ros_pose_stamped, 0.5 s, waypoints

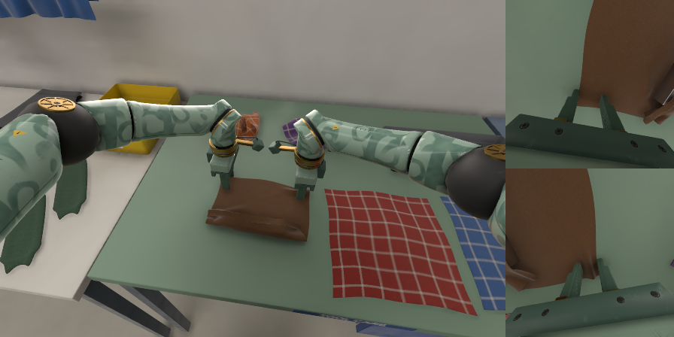R 547 -66 873, 0 -1 -100, 100 -5 0, 28. L 557 144 873, 0 0 -100, -100 4 0, 38. Base. Head 8 48. Camera 131 11 1409, 66 9 -74, 14 -99 0
right_pose: {position: {x: 0.5470, y: -0.0657, z: 0.8732}, orientation: {x: 0.723, y: 0.691, z: -0.005, w: 0.006}}
right_gripper: {position: 0.0285}
left_pose: {position: {x: 0.5569, y: 0.1436, z: 0.8733}, orientation: {x: -0.691, y: 0.723, z: 0.001, w: 0.001}}
left_gripper: {position: 0.0377}
base: {forward: 0.0000, left: 0.0000, turn_left: 0.000}
head: {pan: 0.140, tilt: 0.838}

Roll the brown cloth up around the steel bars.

right_pose: {position: {x: 0.5473, y: -0.0659, z: 0.8696}, orientation: {x: 0.723, y: 0.691, z: -0.005, w: 0.006}}
right_gripper: {position: 0.0375}
left_pose: {position: {x: 0.5553, y: 0.1434, z: 0.8698}, orientation: {x: -0.691, y: 0.722, z: 0.001, w: 0.001}}
